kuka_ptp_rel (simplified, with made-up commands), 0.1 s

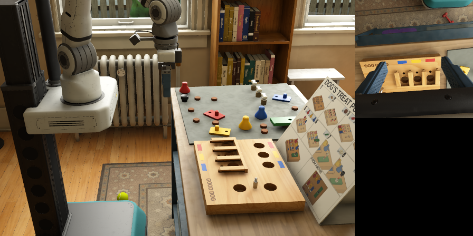R joints 42 11 112 -1 58 -45, 356 -301 288, 0 -1 -100, -5 100 -1, 88. Torso joints 497. Base. Camera 364 -1428 751, 2 89 -45, 100 -2 0

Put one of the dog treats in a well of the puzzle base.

PTP_REL {A1 -2.38, A2 1.69, A3 -0.65, A4 0.00, A5 -0.76, A6 0.05}
GRIP(52.2)
